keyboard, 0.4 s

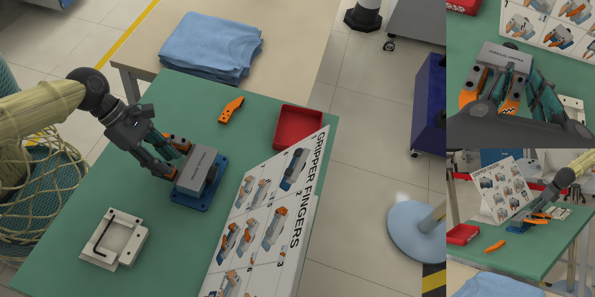R -119 683 458, 61 75 -23, -35 0 -94, 34. Camera 787, 2 81 59, 100 -2 0

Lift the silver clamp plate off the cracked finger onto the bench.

> x34
